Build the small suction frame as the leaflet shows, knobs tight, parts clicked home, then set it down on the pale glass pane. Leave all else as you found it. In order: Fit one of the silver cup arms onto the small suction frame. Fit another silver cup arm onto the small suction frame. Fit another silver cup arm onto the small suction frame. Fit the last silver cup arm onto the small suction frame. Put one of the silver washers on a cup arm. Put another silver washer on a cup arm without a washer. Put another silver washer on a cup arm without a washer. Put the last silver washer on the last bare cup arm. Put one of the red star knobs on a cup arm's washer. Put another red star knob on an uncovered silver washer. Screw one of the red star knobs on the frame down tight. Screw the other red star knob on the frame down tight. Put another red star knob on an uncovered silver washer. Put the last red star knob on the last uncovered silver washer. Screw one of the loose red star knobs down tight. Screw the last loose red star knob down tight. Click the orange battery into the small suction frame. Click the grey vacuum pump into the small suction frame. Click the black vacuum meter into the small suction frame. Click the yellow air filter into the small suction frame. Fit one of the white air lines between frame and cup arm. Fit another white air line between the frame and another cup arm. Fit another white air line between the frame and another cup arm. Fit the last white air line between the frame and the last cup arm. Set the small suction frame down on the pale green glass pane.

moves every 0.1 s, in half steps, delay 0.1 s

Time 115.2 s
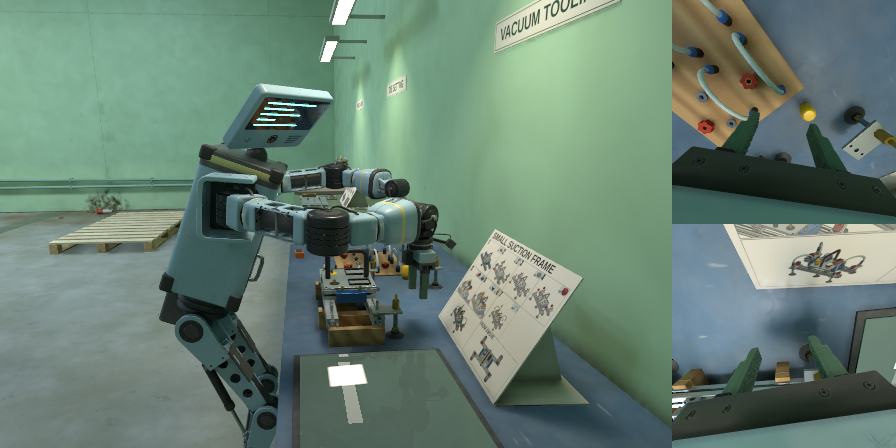C512 R555609532500600500521500402067e494555485 L553606643500600500569500428066e495543695

B503518501
B504522501
B504526501
B504529500
B505532501
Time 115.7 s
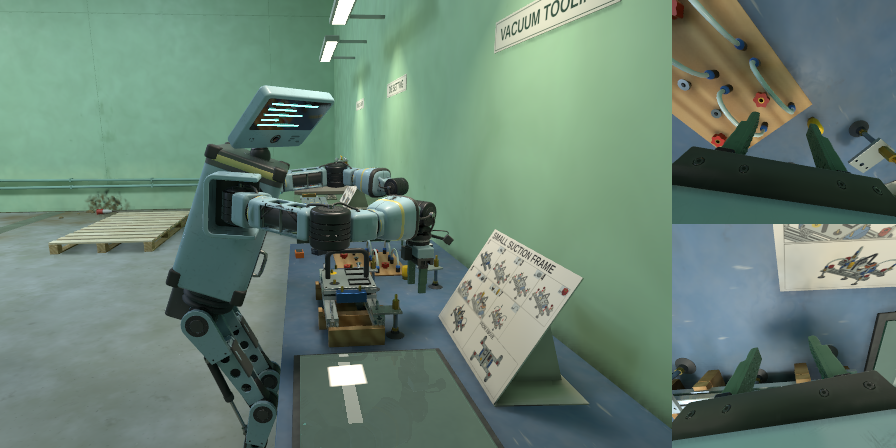C512 R556609545500600500522500402067e495555498 L554606656500600500570500428066e496543708

B505534501
B505536501
B506537501
B506537501
B506536501
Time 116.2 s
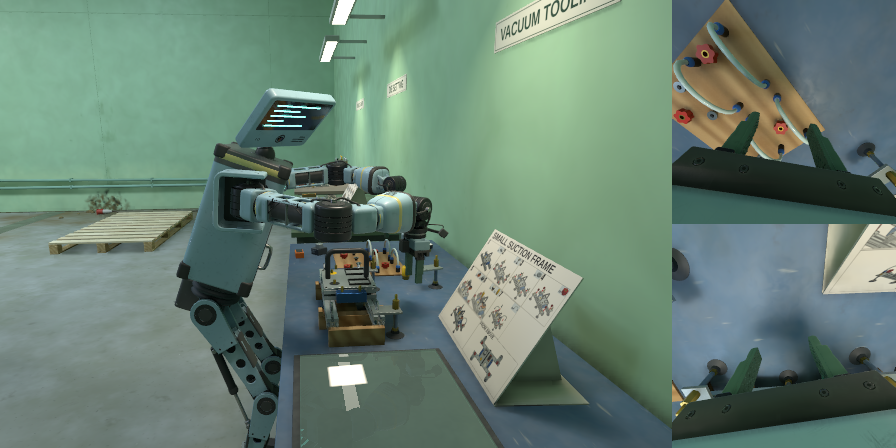C512 R557608566500600500522500402067e497554518 L555606677500600500570500429066e497543728

B505535500
B505534500
B505532501
B505529501
B504526501
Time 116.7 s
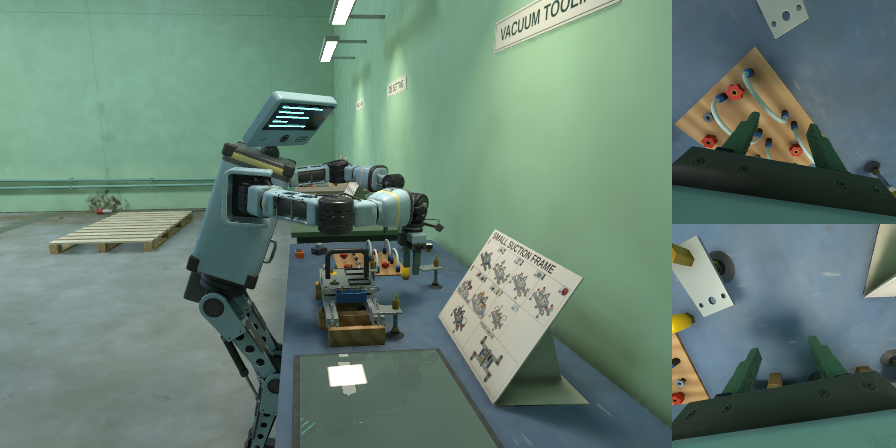C512 R558608584500600500522500403067e498554537 L556606696500600500570500429066e498543747

B503522501
B502517500
B502513500
B502508500
B501504500
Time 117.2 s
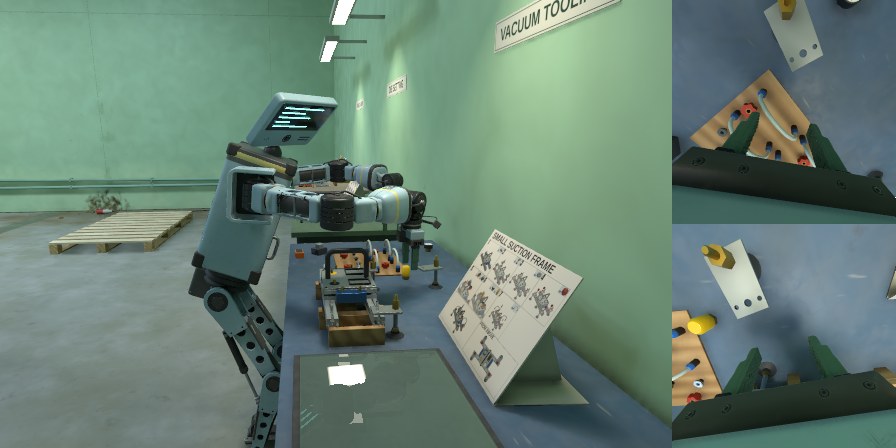C512 R559608593500600500522500403067e499554546 L556606705500600500570500429066e498543755

hold
hold
hold
hold
hold
